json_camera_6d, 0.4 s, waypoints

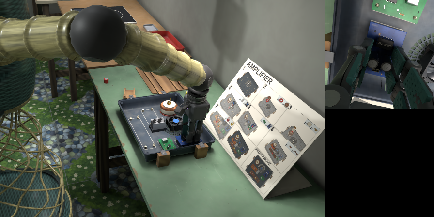R 100 91 1279, -8 83 56, -36 -55 76, 31. Base. Camera 822, 8 -83 -55
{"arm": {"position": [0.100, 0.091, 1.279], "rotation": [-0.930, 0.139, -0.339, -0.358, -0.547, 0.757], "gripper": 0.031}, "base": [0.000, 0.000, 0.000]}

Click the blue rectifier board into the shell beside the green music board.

{"arm": {"position": [0.099, 0.099, 1.284], "rotation": [-0.930, 0.139, -0.339, -0.358, -0.546, 0.757], "gripper": 0.025}, "base": [0.000, 0.000, 0.000]}
